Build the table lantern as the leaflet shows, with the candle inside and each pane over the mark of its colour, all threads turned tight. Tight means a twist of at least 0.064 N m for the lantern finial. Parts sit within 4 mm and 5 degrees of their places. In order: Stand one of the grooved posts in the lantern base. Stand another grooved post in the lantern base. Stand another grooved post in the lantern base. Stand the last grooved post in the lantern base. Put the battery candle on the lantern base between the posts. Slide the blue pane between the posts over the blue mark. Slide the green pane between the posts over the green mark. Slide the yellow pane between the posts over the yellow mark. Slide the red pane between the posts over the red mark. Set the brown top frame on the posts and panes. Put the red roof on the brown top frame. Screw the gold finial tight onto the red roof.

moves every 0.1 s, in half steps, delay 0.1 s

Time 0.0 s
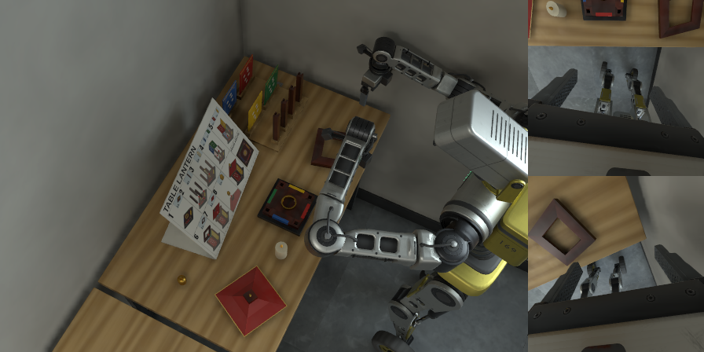C562 R582919547500600500563500578110e646892526 L554884454500600500563500578110e530843388

hold
B495500506
B483500520
B467499538
R501494494 L504498493 B454498553
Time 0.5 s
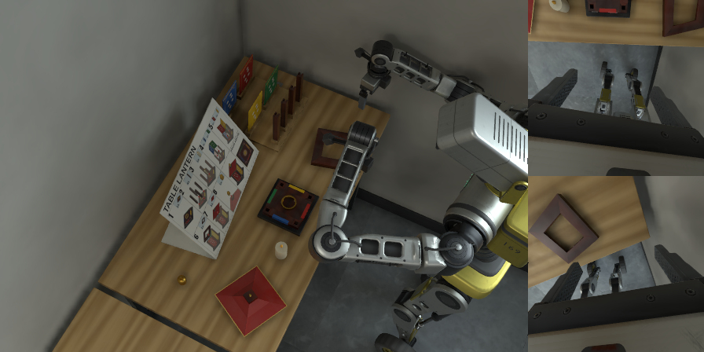C562 R580920539500600500559500581110e645892522 L557884445500600500559500581110e537843377

B448497560
L501498498 B450497559
R499502502 B457498550
B470499535
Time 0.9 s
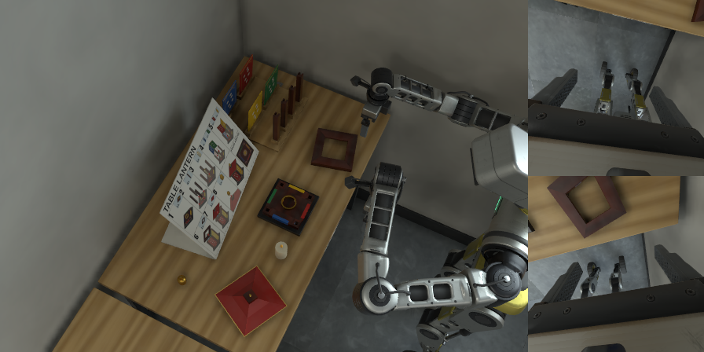C562 R578919513500600500544500590110e645892508 L572883417500600500544500590110e563844347

B487500517
R498504504 L497502505 B505500508
R499504506 B520500511
B532500522
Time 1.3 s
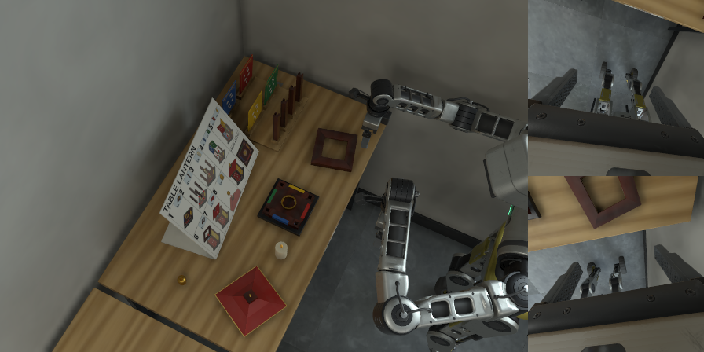C562 R574919509500600500540500592110e641892506 L572883413500600500540500592110e566843342

R496500498 L496502498 B543501533
B552502541
B559503546
B563503549
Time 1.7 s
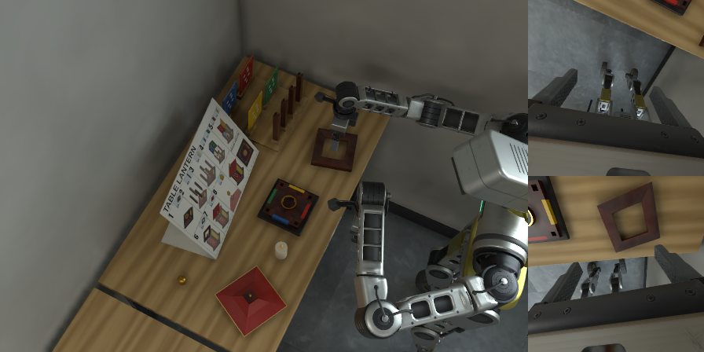C562 R542919505500600500529500596110e609892509 L551884408500600500529500596110e554844338

B563503550
B561503548
R500500500 B555502543
B547502537
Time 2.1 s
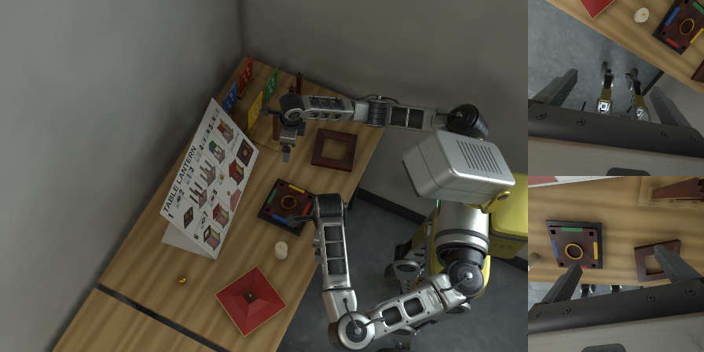C562 R504919494500600500515500599110e570892508 L527884400500600500515500599110e540844330

B537501529
B525501520
B511500509
R505498503 L504498502
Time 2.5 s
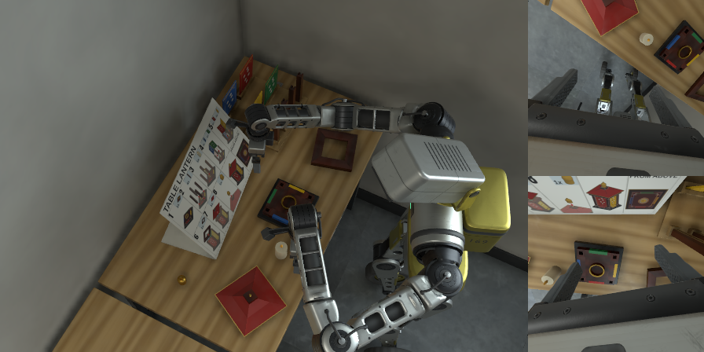C562 R488920487500600500509500600110e554891506 L516884395500600500509500600110e534844327

hold
hold
hold
hold
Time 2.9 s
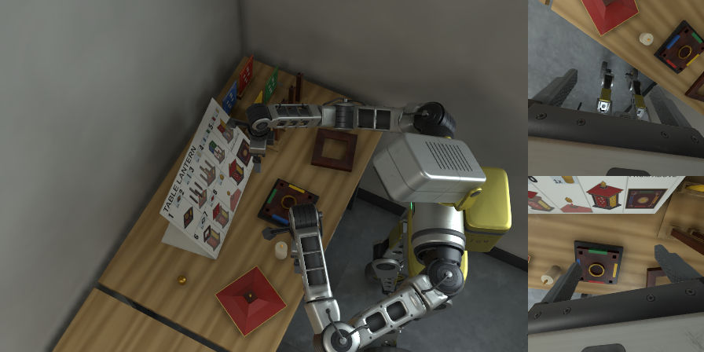C562 R489919488500600500509500600110e553892506 L517884395500600500509500600110e534844327

hold
R508494524500506500500e510496521 L487516485
R516490553500514500500e519490543 L471536468
R528484583500522500500e533484563 L458556450
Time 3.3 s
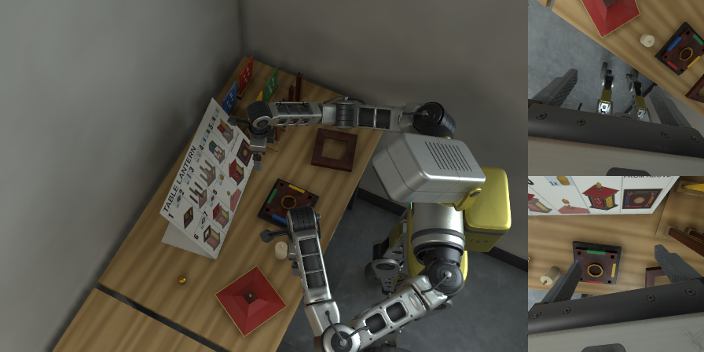C562 R491918493500600500514500599110e555891510 L514887392500600500509500600110e535846324

R535480605500528500460e545472580 L449568441500500500460
R539478615500532500460e554454594 L444574434500500500460
R539484615500532500460e558444589 L444570437500500500467
R534500597500526500468e553452569 L454558448
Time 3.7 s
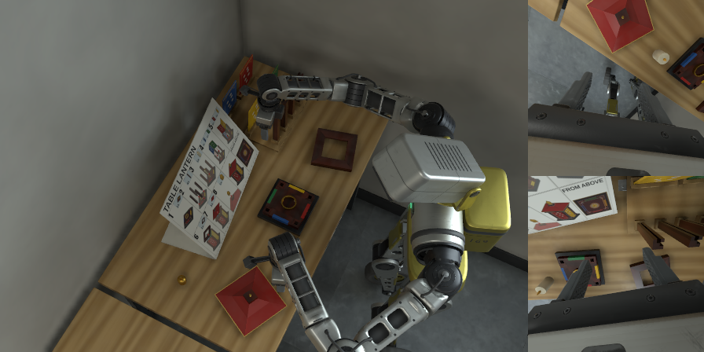C562 R498914517499600500535500594068e566882528 L503902379501600500509500600059e540853317

R526520573498520499500e544466546 L468542462499500502500
R514538543500512500500e524488523 L482522478
R505544518
R503530504 L500500500
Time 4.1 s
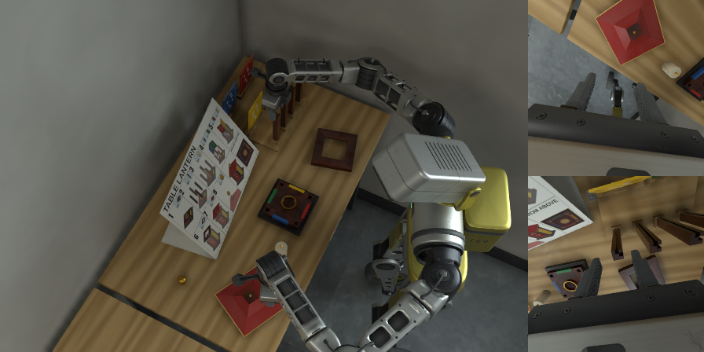C562 R502920527500600500544500590045e572878535 L498908374500600500509500600059e541855316

R500510500500500500500
hold
hold
R500522500
R500542500
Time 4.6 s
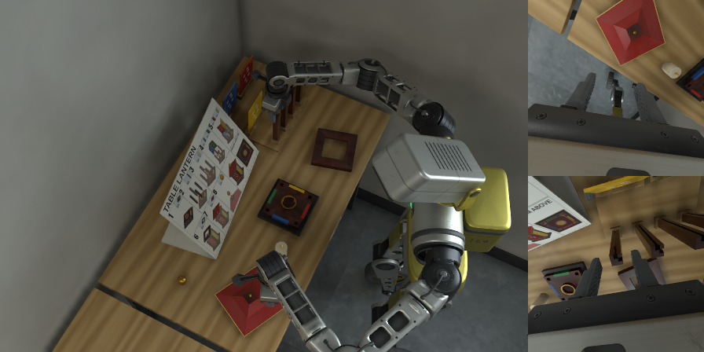C562 R502922527499600500545500590045e573880534 L498908374500600500509500600059e541855316

R503556499499500497500
R500554500
R500542500
R500526500
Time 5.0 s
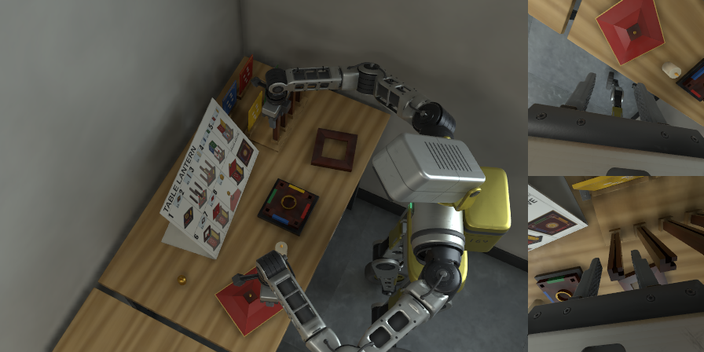C562 R502934527501600500545500589045e574883533 L498908374500600500509500600059e541855316

R500512500
hold
R500500500
R500500500500500500460
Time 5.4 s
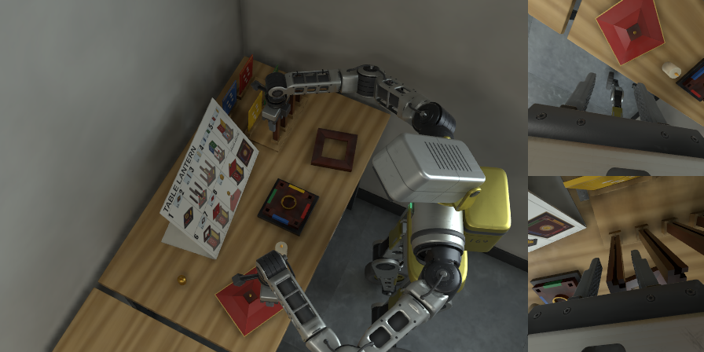C562 R502936527501600500544500590045e574884533 L498908374500600500509500600059e541855316

R500500500500500500460
R500500500500500500460
hold
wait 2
R500480500
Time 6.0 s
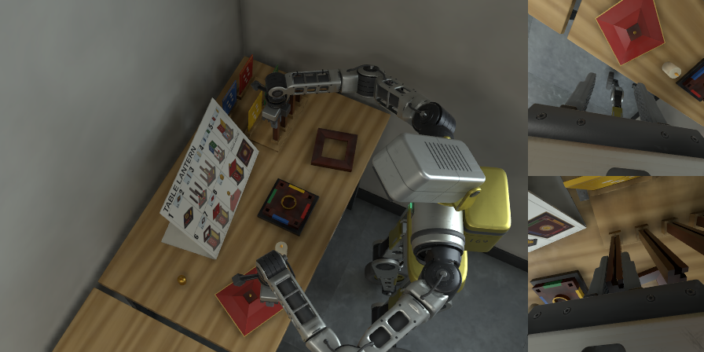C562 R502936527501600500544500590018e574884533 L498908374500600500509500600059e541855316

R501462498500502500500
R499456493500506500500
R497464479500514500500
R494476450500532500500
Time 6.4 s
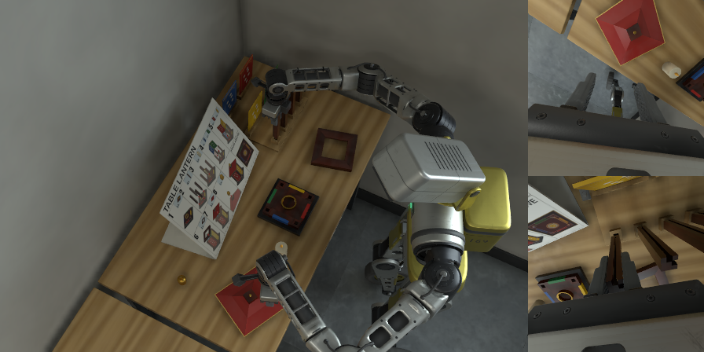C562 R502929526500600500547500588018e573882533 L498908374500600500509500600059e541855316

R493484420500550500500
R491488397500566500500
R488486385500576500500e462514463
R488486380500578500500e455500464
